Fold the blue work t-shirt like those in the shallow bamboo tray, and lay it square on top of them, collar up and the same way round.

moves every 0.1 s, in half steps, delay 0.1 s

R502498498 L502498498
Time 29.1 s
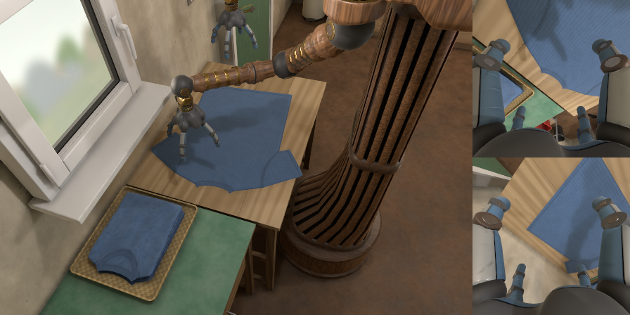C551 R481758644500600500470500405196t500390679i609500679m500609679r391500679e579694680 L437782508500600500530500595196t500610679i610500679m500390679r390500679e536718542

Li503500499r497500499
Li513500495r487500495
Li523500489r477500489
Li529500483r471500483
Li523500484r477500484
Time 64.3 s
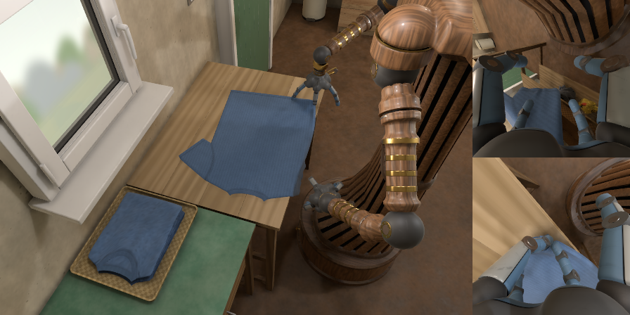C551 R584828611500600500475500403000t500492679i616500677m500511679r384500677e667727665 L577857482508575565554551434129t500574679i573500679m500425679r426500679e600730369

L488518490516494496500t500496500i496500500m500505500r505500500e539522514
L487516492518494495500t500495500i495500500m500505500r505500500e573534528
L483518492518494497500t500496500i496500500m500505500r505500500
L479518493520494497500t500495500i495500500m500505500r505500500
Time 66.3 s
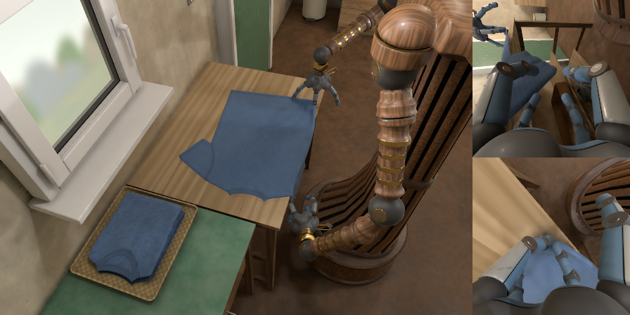C551 R584828611500600500475500403000t500492679i616500677m500511679r384500677e667727665 L554870478500528596570568480073t500546679i547500679m500453679r453500679e606761404

L494500501502498500500t500498499i497500499m500504499r503500499
Lt500503502i504500502m500496502r496500502
L500502500t500502501i502500501
hold
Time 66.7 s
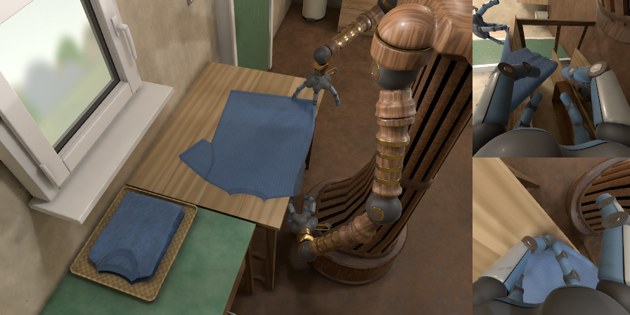C551 R584828611500600500475500403000t500492679i616500677m500511679r384500677e667727665 L552871479499526597571568482068t500544678i544500678m500457678r456500678e605763406

hold
hold
hold
L502498498
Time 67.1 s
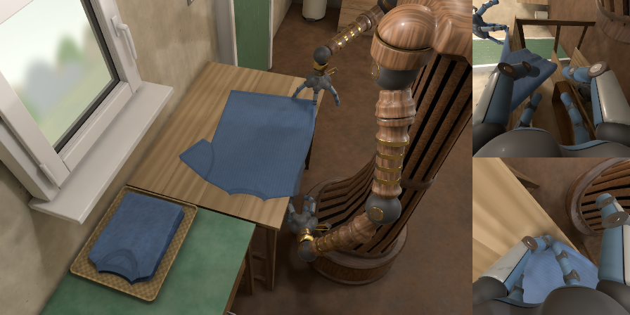C551 R584828611500600500475500403000t500492679i616500677m500511679r384500677e667727665 L552871479499526596571568482070t500545679i544500679m500455679r455500679e605763406

L502498500
hold
hold
hold
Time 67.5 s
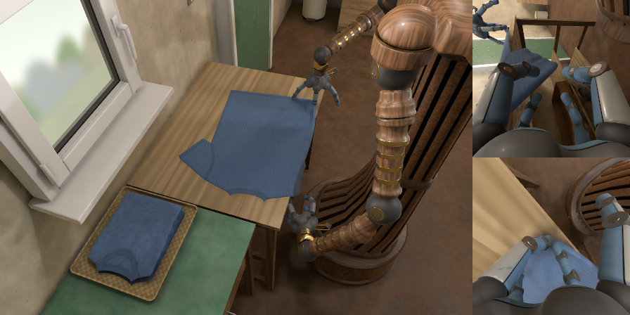C551 R584828611500600500475500403000t500492679i616500677m500511679r384500677e667727665 L552871479499526596571568482070t500545679i544500679m500455679r455500679e605763406

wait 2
L500500502502500500500
L499502504
L497504509
L498504512502502502500
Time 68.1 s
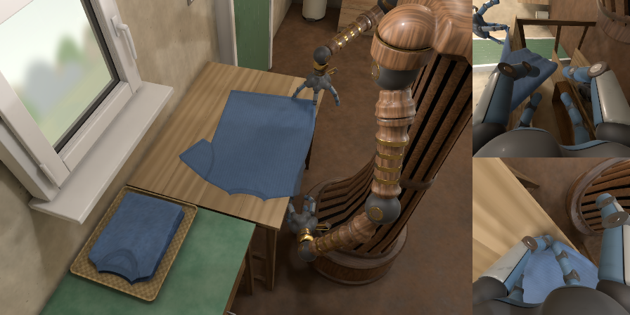C551 R584828611500600500475500403000t500492679i616500677m500511679r384500677e667727665 L552871479500526597571568482070t500545679i544500679m500455679r455500679e604763407

L497504519
L498506525502500500500
L500506530504500499500
L503506532
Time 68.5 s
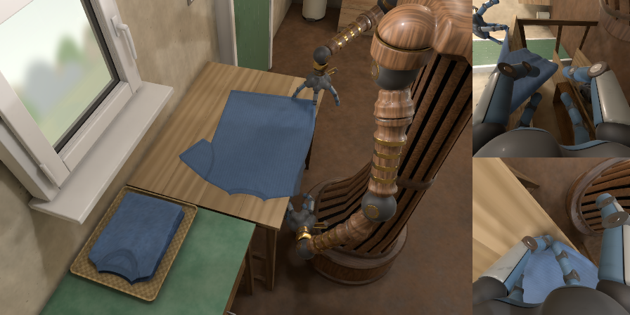C551 R584828611500600500475500403000t500492679i616500677m500511679r384500677e667727665 L551872483500524597571569483070t500545679i544500679m500455679r455500679e602765410

L505504534502500500500e492508515
L508504539504502501500e494506517
L510504539e499510518
L512502539502500500500e505508518
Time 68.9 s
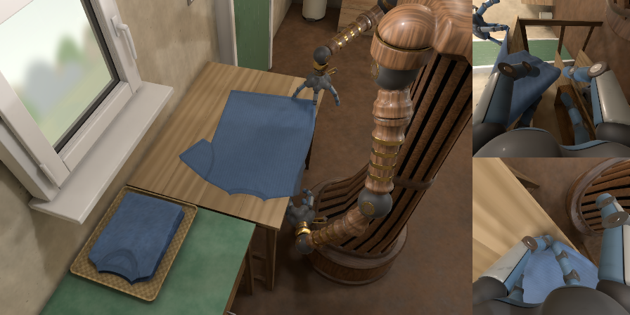C551 R584829611500600500475500403000t500492679i616500677m500511679r384500677e667727665 L552873491501521598570569484070t500545679i544500679m500455679r455500679e601767415

L511500535502500500500e504506516
L511500531502500500500e502506512
L509500523
L506498513
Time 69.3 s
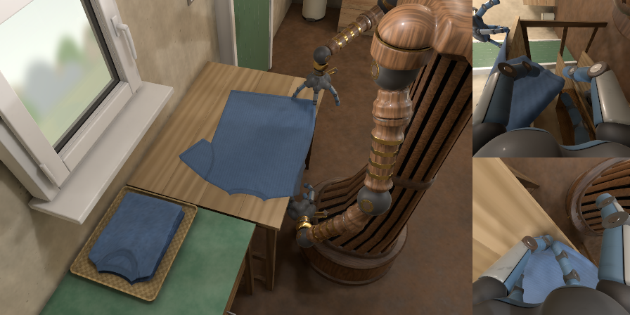C551 R584829611500600500475500403000t500492679i616500677m500511679r384500677e667727665 L554874499501520598571569485070t500545679i544500679m500455679r455500679e602769418

L505498505
hold
hold
Lt500497500i498500500m500503500r503500500
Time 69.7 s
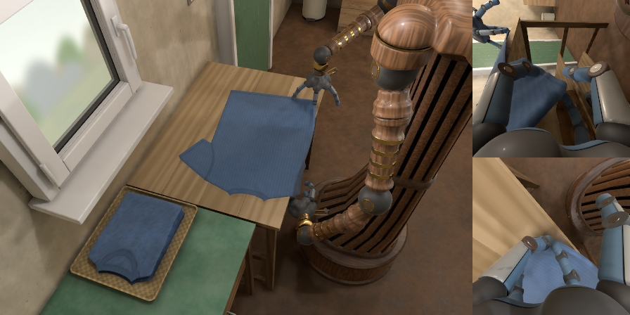C551 R584828611500600500475500403000t500492679i616500677m500511679r384500677e667727665 L555874501501520598571569485070t500545679i544500679m500455679r455500679e603769418

Lt500495500i496500500m500505500r505500500
Lt500495500m500505500r505500500
Lt500495500i496500500m500505500r505500500
Lt500495500i496500500m500505500r505500500
Lt500495500i496500500m500505500r505500500
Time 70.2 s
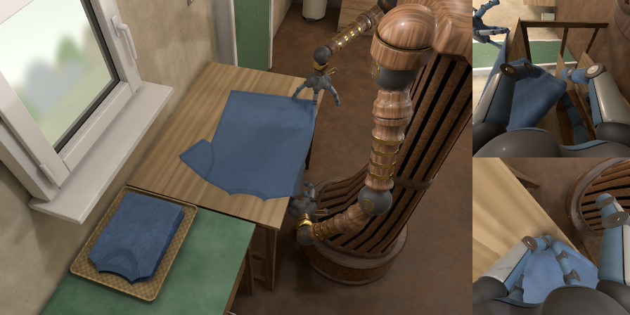C551 R584829611500600500475500403000t500492679i616500677m500511679r384500677e667727665 L555874501501520598571569485059t500539679i541500679m500460679r460500679e602769418

Lt500495500i496500500m500505500r505500500
Lt500495500i496500500m500506500r505500500
Lt500495500i496500500m500506500r505500500
Lt500495500i496500500m500506500r505500500
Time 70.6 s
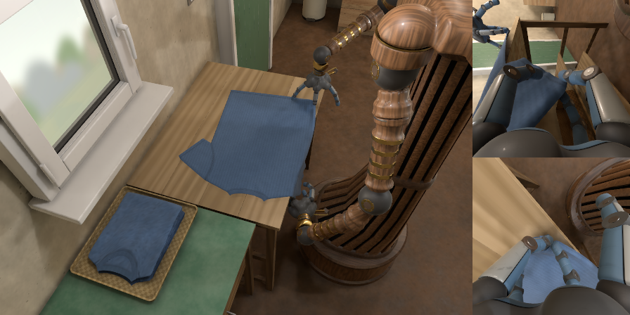C551 R584829611500600500475500403000t500492679i616500677m500511679r384500677e667727665 L555874501501520598571569485047t500533679i536500679m500466679r466500679e602769418

Lt500495500i496500500m500506500r506500500
Lt500495500i496500500m500506500r506500500
Lt500495500i496500500m500506500r506500500
Lt500495500i495500500m500506499r506500499
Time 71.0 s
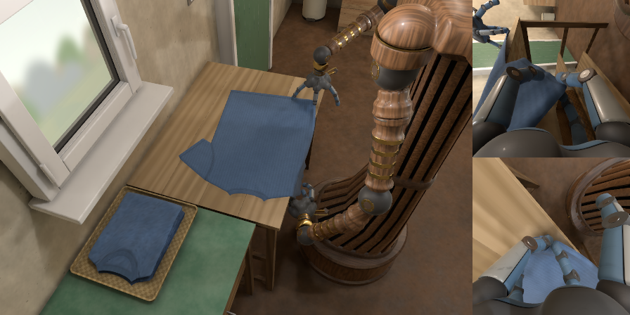C551 R584829611500600500475500403000t500492679i616500677m500511679r384500677e667727665 L555874501501520598571569485034t500526679i532500679m500473679r472500679e602769418

Lt500495500i495500500m500506499r506500499
Lt500495500i495500500m500506500r506500500
Lt500495500i495500500
Lt500495500i495500500m500505500r505500500
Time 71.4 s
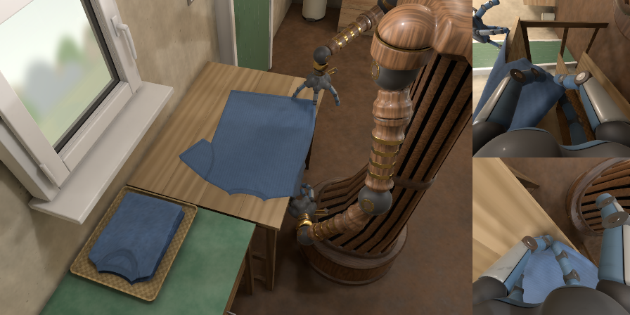C551 R584829611500600500475500403000t500492679i616500677m500511679r384500677e667727665 L555874501501520598571569485021t500520679i526500679m500480679r479500679e602769418

Lt500495500i495500500m500506500r506500500
Lt500495500i495500500m500506500r506500500
Lt500495500i495500500m500506500r506500500
Lt500495500i495500500m500506500r506500500
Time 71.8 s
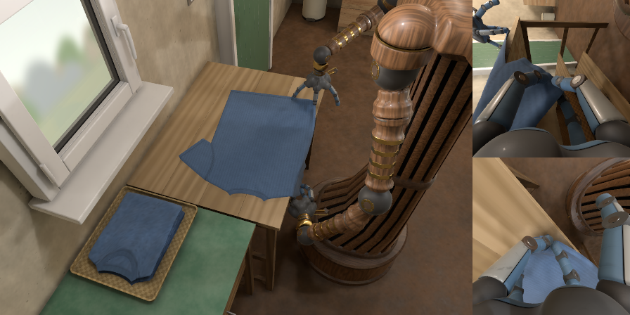C551 R584829611500600500475500403000t500492679i616500677m500511679r384500677e667727665 L555874501501520598571569485009t500514679i521500679m500486680r485500679e602769418

Lt500494499i494500500m500507499r507500499
Lt500493499i494500500m500508501r508501499
Lt500492498i493500499m500509500r506501498
Lt500497498i492499499m500510498r505502497
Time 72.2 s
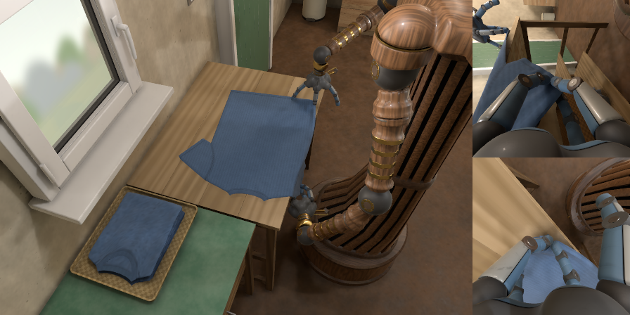C551 R584829611500600500475500403000t500492679i616500677m500511679r384500677e667727665 L555874501501520598571569485003t500512681i516501680m500489682r486498682e602769418

Li491499498
Li490499498m500507497
Lt500488494i487498492m501517491r516502491
Lt500476487i471498479m502536478r533501479
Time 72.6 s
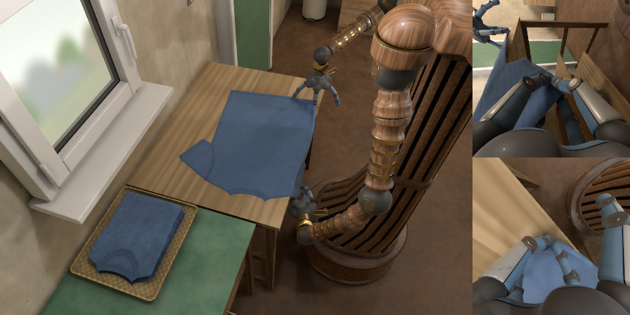C551 R584829611500600500475500403000t500492679i616500677m500511679r384500677e667727665 L555874501501520598571569485003t500512681i513502682m498490684r485499682e602769418

Lt500467477i458498464m502551461r547501463
Lt500465474i455498460m502554455r550502458
Li456498461
hold
Lm502554456
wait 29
L508498497501500496500
L517494493499500494500
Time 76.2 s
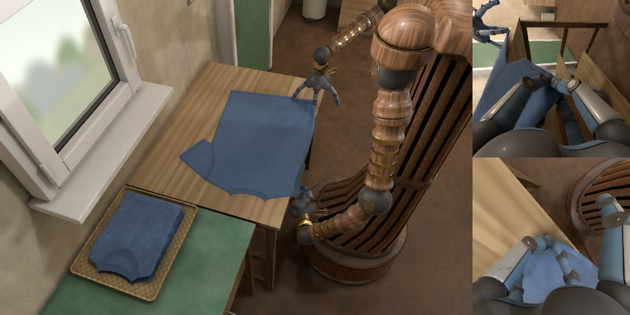C551 R584829611500600500475500403000t500492679i616500677m500511679r384500677e667727665 L555874501501519598571569486000t500509680i511502680m498491683r487497681e602769418

L521492491499500492500
L523490491499500490500
L523488493498500486500
L525488492498498486500
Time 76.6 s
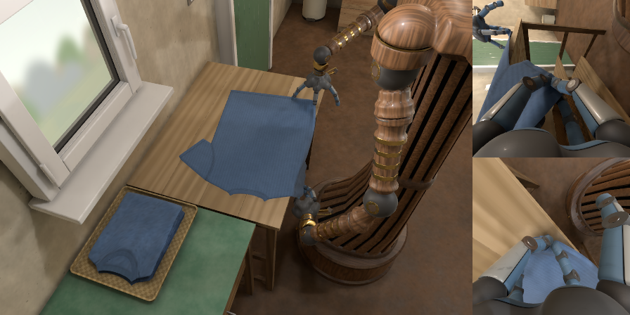C551 R584828611500600500475500403000t500492679i616500677m500511679r384500677e667727665 L560872500502521598576564485000t500509680i511502680m498491683r487498681e606767415

Re491492507 L527486492498498486500
Re484486515 L527484490498498484500
Re481482519 L527482490495498481500
Re482484517 L529478490495498479500
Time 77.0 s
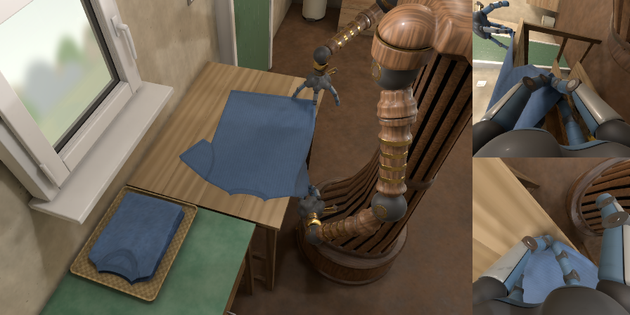C551 R584829611500600500475500403000t500492679i616500677m500511679r384500677e666726666 L565869498503523597583554485000t500509680i511502680m498491683r487498681e610764409

L529472490497496478500
L527470490496496476500e514472457
L527466492496496474500e509468454
L525462492496494474500e509464454
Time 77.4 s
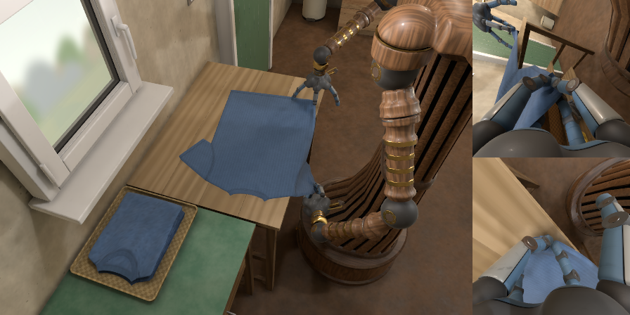C551 R584829611500600500475500403000t500492679i616500677m500511679r384500677e663724668 L571863496505526596592537485000t500509680i511502680m498491683r487498681e614758399

R500498498 L523458491496492472500e509462452
L523456491495492468500
R502498500 L519452493495492468500
R502496500 L519450495495492468500
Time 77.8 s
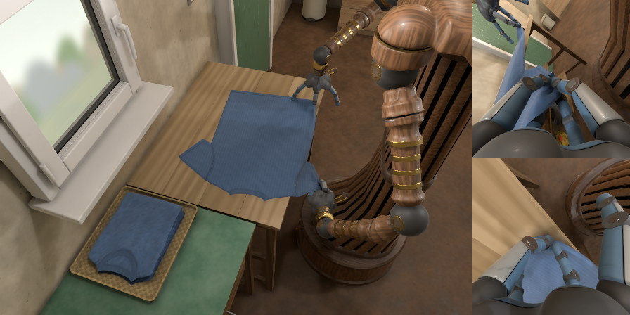C551 R584828611500600500475500403000t500492679i616500677m500511679r384500677e663724668 L576854495505529595598515490000t500509680i511502680m498491683r487498681e616749388

L515448494495492468500r549502459
L513448494495490468500
L510450497495490466500e503460465
L506450497493490467500e499462468
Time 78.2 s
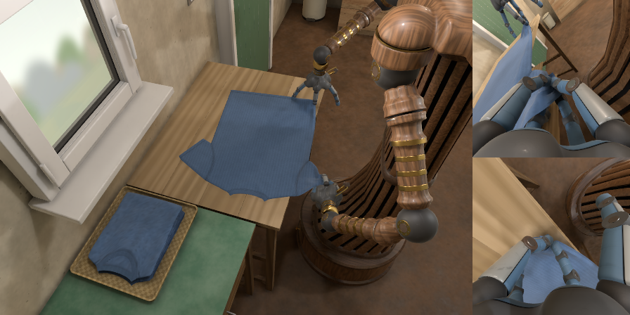C551 R584828611500600500475500403000t500492679i616500677m500511679r384500677e663723668 L579843494506533594599490497000t500509680i511502680m498491683r487498681e616740378

R500498500 L502450498493488469500e500462470
L502452498496488470500e500464472
L500454500496488470500e492466473
L496456501494488473500e488468475
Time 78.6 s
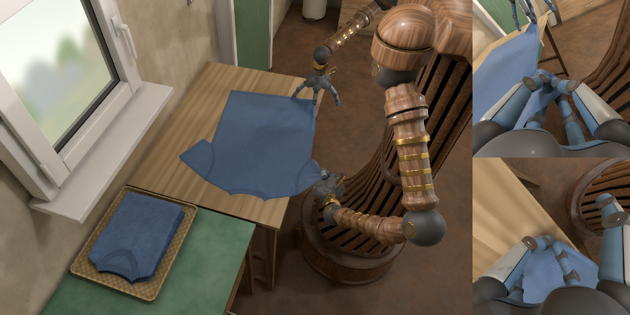C551 R584828611500600500475500403000t500492679i616500677m500511679r384500677e663723668 L579833493506536593594467507000t500509680i511502680m498491683r487498681e615731371

L492458501494490475500e491470479
R500498500 L492460501494490475500
R500496500 L492462501494490477500
R500494500 L490464501495490479500e477472481
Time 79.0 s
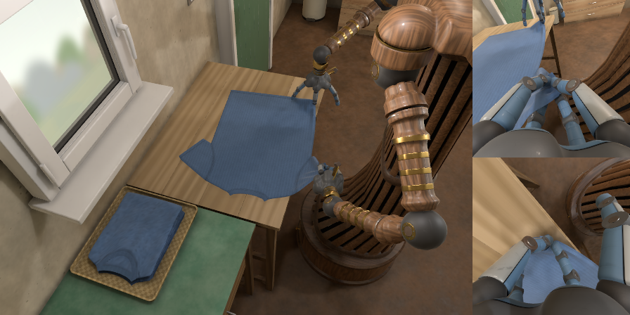C551 R584828611500600500475500403000t500492679i616500677m500511679r384500677e663723668 L578824494506540592585450516000t500509680i511502680m498491683r487498681e611724366

R498494500 L488466502495492482500e486478486
R498494500 L490472501498492484500e505486493
L496482501e514496500
L500494500500498498500e512502502
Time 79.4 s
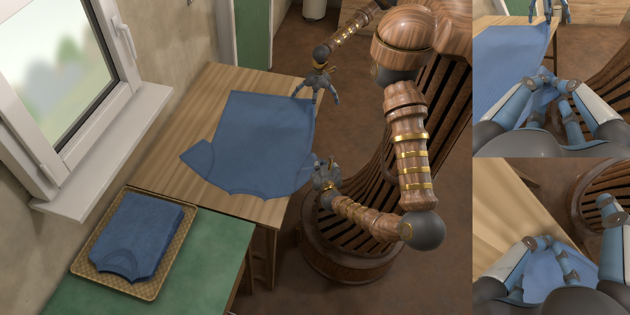C551 R583827611500600500475500403000t500492679i616500677m500511679r384500677e663723669 L575817494506542591576439523000t500509680i511502680m498491683r487498681e608718362

hold
R500498500
R500498500
hold
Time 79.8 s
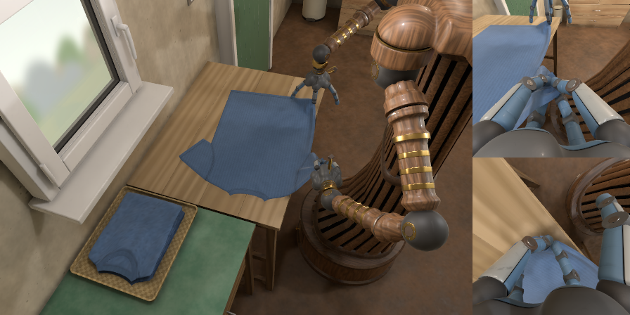C551 R583827611500600500475500403000t500492679i616500677m500511679r384500677e663723669 L575817494506542591576439523000t500509680i511502680m498491683r487498681e609719362

hold
hold
R500496500 L496488501497496492500e514500502
R496492503 L488476502496494486500e529498502
R494488503 L484468504495492482500e529498502
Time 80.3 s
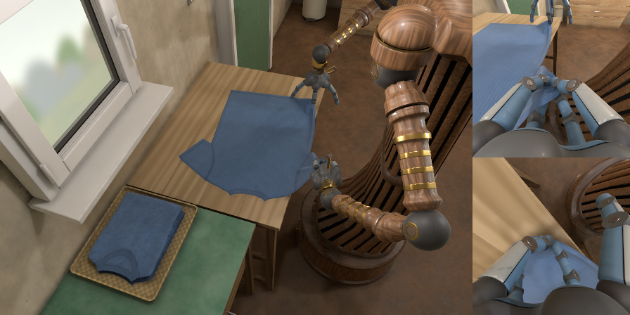C551 R582826611500600500475500403000t500492679i616500677m500511679r384500677e663723669 L574815494506543590573437525000t500509680i511502680m498491683r487498681e611719363

R494486503 L484468504495490481500e527500502
R492486503 L481468505493490481500e523500503
R491484505 L479466505493490479500e514498502
R489484506 L475464506494488477500e506498499
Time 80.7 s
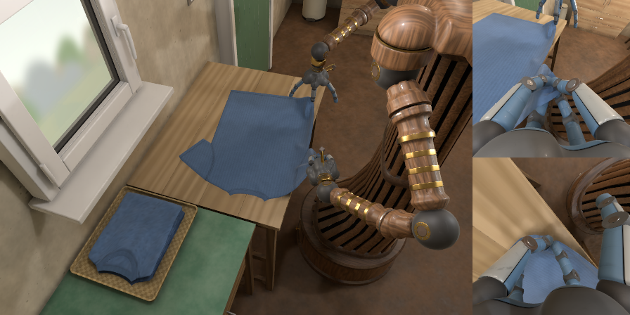C551 R581823612500600500475500403000t500492679i616500677m500511679r384500677e662722670 L570809495506546589562429533000t500509680i511502680m498491683r487498681e616718363

R486484504 L471464506494486477500e500500498
R486484504 L471464508493486477500e491498497
R487484506 L469464509492484475500e486498498
R485484506 L465466509492484475500e488506502
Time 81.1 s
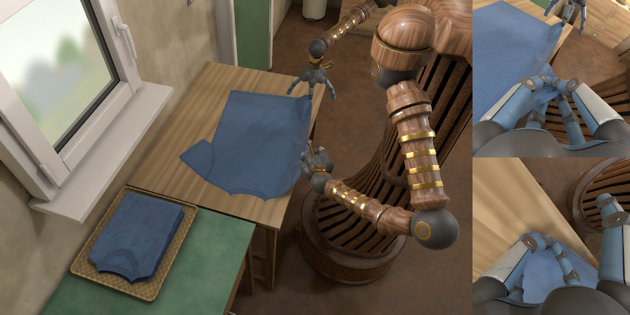C551 R578820613500600500475500403000t500492679i616500677m500511679r384500677e660721671 L563801497506550587544421542000t500509680i511502680m498491683r487498681e615718363

R484486504 L463468512492484475500e495518509
R484488504 L461470512492484475500e500528516
R485490506 L459472510494482475500e503534522
R483492507 L459476510492482475500e504540526
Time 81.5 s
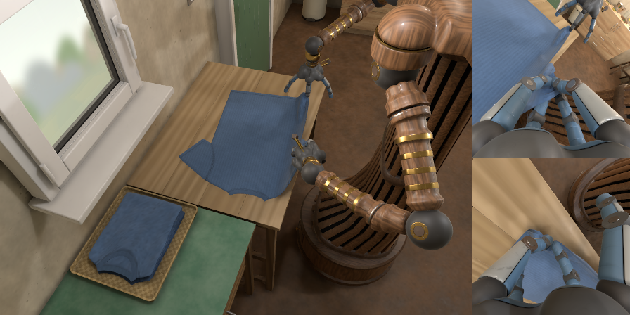C551 R574817615500600500475500403000t500492679i616500677m500511679r384500677e657721671 L554794499506554584523417551000t500509680i511502680m498491683r487498681e614721364

R479492507 L457480510492482475500e501548532
R477492506 L453484511492482475500e497554537
R479492505 L453486511493482477500e492554540
R477492506 L453490511493482477500e476544532
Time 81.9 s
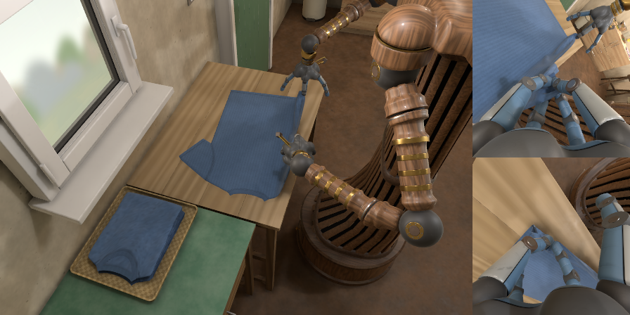C551 R569816616500600500475500403000t500492679i616500677m500511679r384500677e653721672 L544791502506557582499418558000t500509680i511502680m498491683r487498681e614731371

R477494506 L451494511493484479500
R477496506 L449498512493484481500
R479498505 L449502512493484481500
R481500505 L451508511493484483500
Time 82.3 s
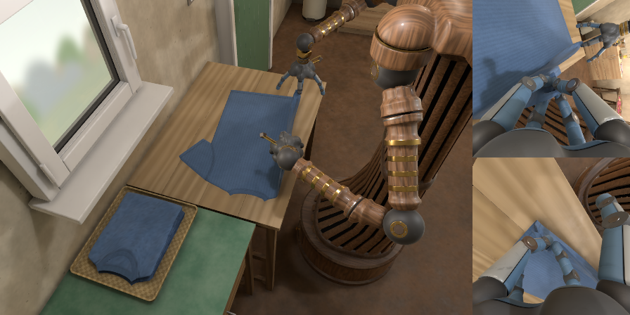C551 R563815618500600500475500403000t500492679i616500677m500511679r384500677e649721672 L533790504505561579479423561000t500509680i511502680m498491683r487498681e606739377

R481504505 L451510513492486485500e451522521
R482506505 L451514513492486485500e449518522
R482508505 L451518511494486485500e453520525
R481510505 L451520509494486485500
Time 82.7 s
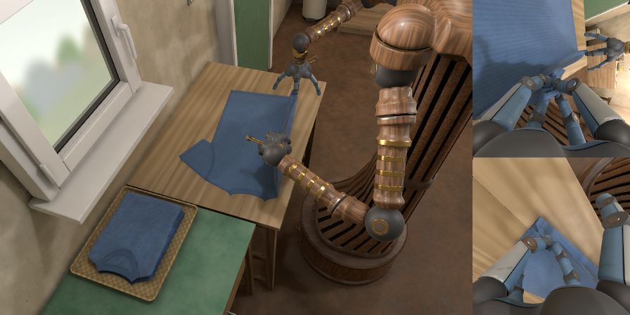C551 R559816619500600500475500403000t500492679i616500677m500511679r384500677e645722672 L522793507506565576463430562000t500509680i511502679m498491683r487498681e595744382

R482510505 L453520511494486487500
R484510504 L457522510494486487500
R486510504 L459526510494486487500
R486510502 L463528510494486489500e467514525
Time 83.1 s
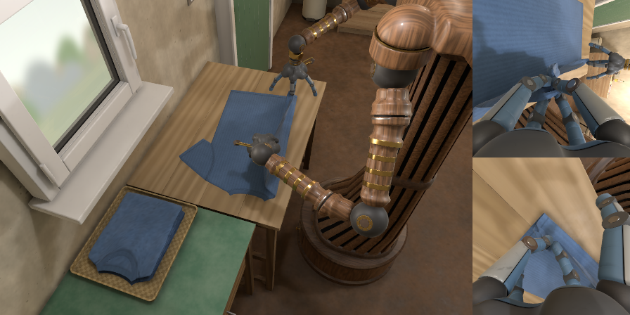C551 R555818620500600500475500403000t500492679i616500677m500511679r384500677e642723672 L511798509506567574449438560000t500509680i511502679m498491683r487498681e587749388

R488510504 L465528507495486491500e469510521
R490510501 L467528507495488491500
R490510501 L469530507495488491500
R490510503 L473530506495490491500
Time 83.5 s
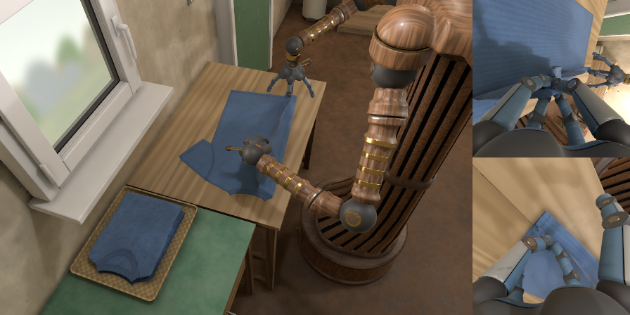C551 R552821620500600500475500403000t500492679i616500677m500511679r384500677e639724671 L503805512505569572439445557000t500509680i511502679m498491683r487498681e580752393

R490510503 L475530506495490491500
R492512501 L477530506495490493500
R494512501 L478530503495490495500
R494510503 L480528503495492495500e495518531
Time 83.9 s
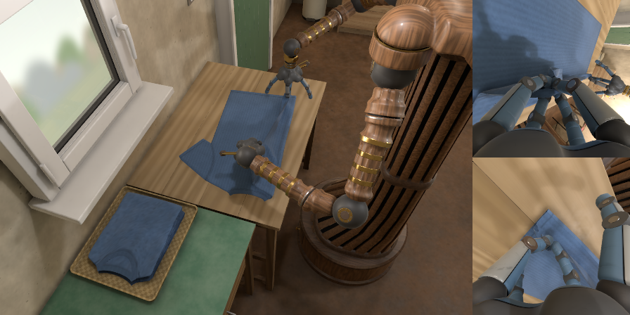C551 R549824621500600500475500403000t500492679i616500677m500511679r384500677e637726670 L497812513505572570432452555000t500509680i511502679m498491683r487498681e576755399

R494510503 L482526505497494494500e505528546
R496510501 L484526504497492494500e512534553
R496510501 L484524502495492497500e512534553
R496510501 L484522502495494497500e505526546
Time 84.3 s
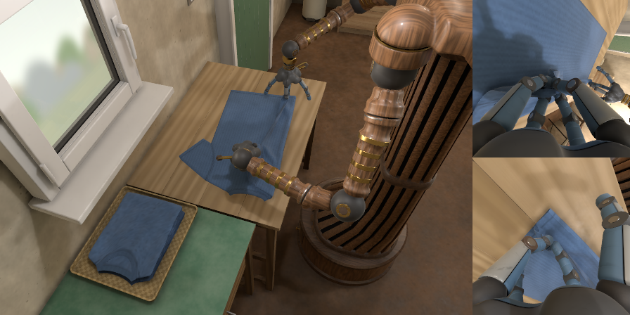C551 R548826622500600500475500403000t500492679i616500677m500511679r384500677e636727669 L493818514505573568426456552000t500509680i511502679m498491683r487498681e577760407

R498508500 L488520504497496496500e499518536
R500504498 L494512501498498498500e499510520
hold
hold
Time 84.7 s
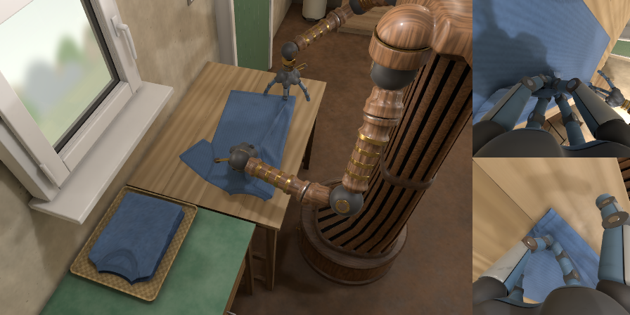C551 R547828622500600500475500403000t500492679i616500677m500511679r384500677e635728669 L490822514505574567424459551000t500509680i511502679m498491683r487498681e578765415

R502498500
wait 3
R502500500
hold
R502498500
hold
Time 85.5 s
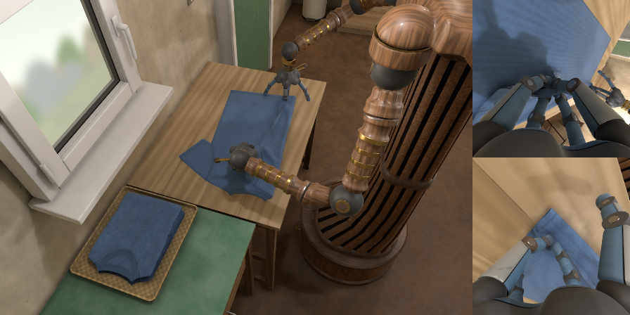C551 R547828622500600500475500403000t500492679i616500677m500511679r384500677e635728669 L490822514504574567425459551000t500509680i511502679m498491683r487498681e578765415

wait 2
R504498499 L506494497500500502500e507504507
R506496499 L514490496500502502500e518510513
R510492497 L521482495503504504500e529512516
R512490496 L529474492503506506500e531508504
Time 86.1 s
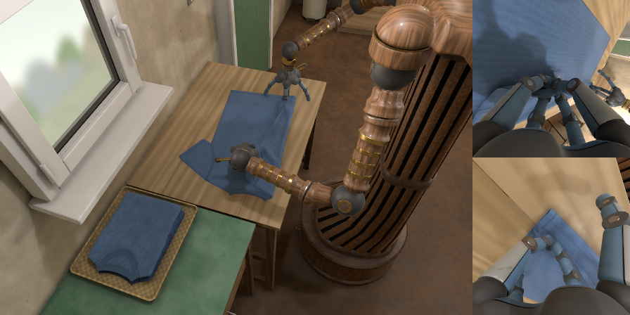C551 R548828622500600500475500403000t500492679i616500677m500511679r384500677e636727669 L492821514504574567425458551000t500509680i511502679m498491683r487498681e580766416

R516488496 L537466488501508508500e528498484
R518486495 L543462488503510510500e528490470
R519484493 L551460486504512512500e529486461
R521484493 L555458486504514512500e532482459
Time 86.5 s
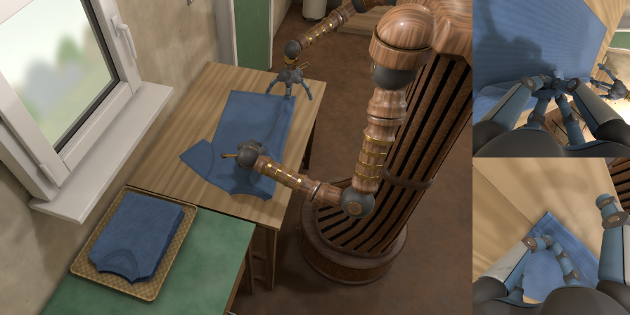C551 R551826621500600500475500403000t500492679i616500677m500511679r384500677e638726670 L499814512503573568431452555000t500509680i511502679m498491683r487498681e588765413

R523484493 L558454485504516512500e532480457
R525484494 L560452485506516513500e534476455
R525486494 L562454483506516513500e536476454
R525486494 L562456483506516513500e536474456
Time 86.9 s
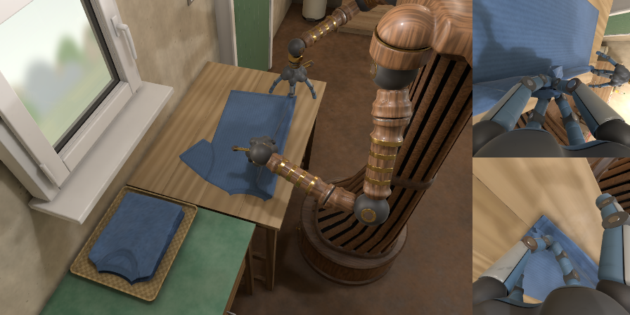C551 R555822620500600500475500403000t500492679i616500677m500511679r384500677e642725671 L511805510503572570442444560000t500509680i511502679m498491683r487498681e596761403

R525486492 L560460485506516513500e534472459
R523488493 L558462485506516511500e533470461
R521490493 L555464486504516512500e529472465
R521492495 L553468486504514512500e531472467
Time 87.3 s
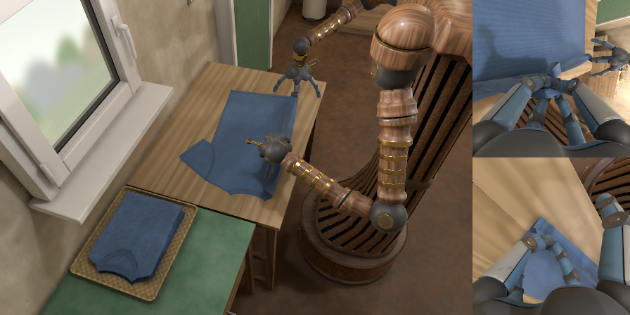C551 R560820619500600500475500403000t500492679i616500677m500511679r384500677e646723671 L524796506503569572456436563000t500509680i511502679m498491683r487498681e605754393

R519492495 L547474487506512511500e532474471
R518494495 L543476488505512509500e527476476
R514494496 L537480490503510508500e521480481
R512496496 L529486492503508506500
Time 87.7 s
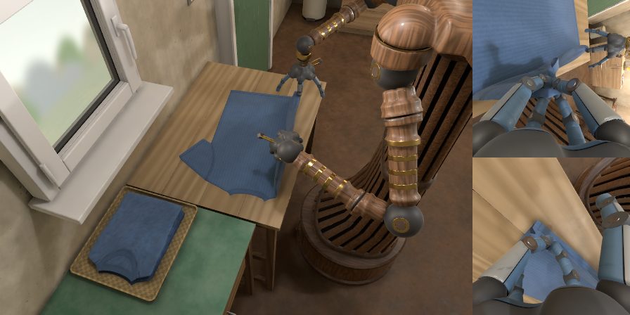C551 R564818618500600500475500403000t500492679i616500677m500511679r384500677e649722672 L535789504504568574468431565000t500509680i511502679m498491683r488498681e613748387

R510498499 L519490493503506504500
R506498499 L512494496501504504500
L504498497500502502500
R500500498 L498502498500500498500
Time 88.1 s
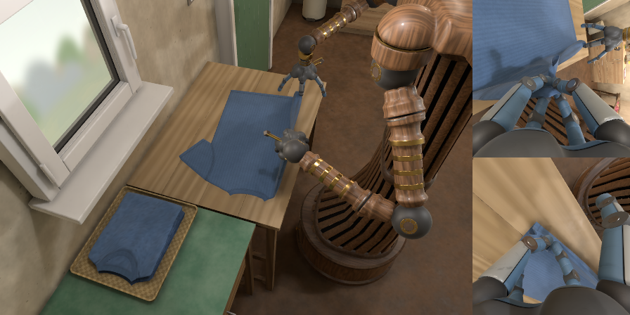C551 R566818617500600500475500403000t500492679i616500677m500511679r384500677e651721672 L539787503504567574473429565000t500509680i511502679m498491683r488498681e616746384

R496502501 L490508501499498496500
R494504501 L484514504499496496500
R494506501 L479518505497494496500
R492506501 L474522504497494494500
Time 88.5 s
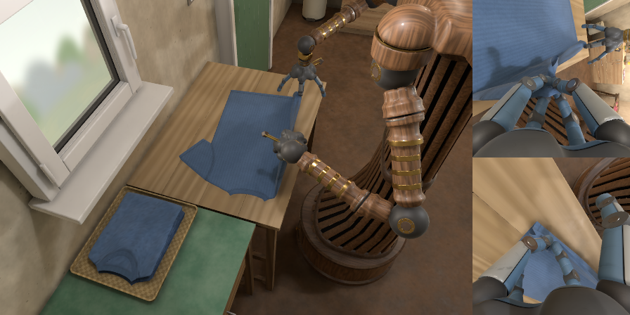C551 R565818618500600500475500403000t500492679i616500677m500511679r384500677e650722672 L537789503505567574471430565000t500509680i511502679m498491683r488498681e614747386

R490506501 L471524506497492494500e472516516
R488508502 L467528507495492493500
R488508504 L463530508495490493500
R488510504 L461532508497490492500
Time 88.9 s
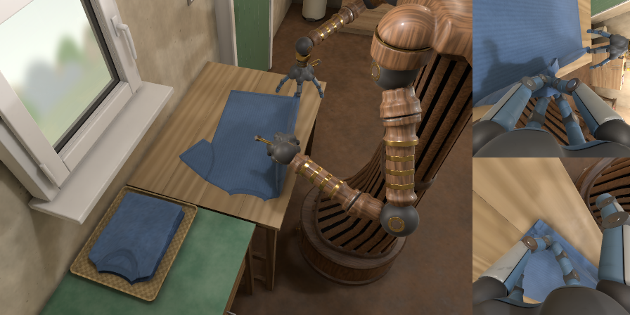C551 R563820618500600500475500403000t500492679i616500677m500511679r384500677e648723671 L530795505505569573464433565000t500509680i511502679m498491683r488498681e609751389

R486510504 L459534508497490492500
R486512504 L459538510495488491500e468524531
R486512502 L457538510495488491500e466522531
R486512502 L457538510495488491500e467522537
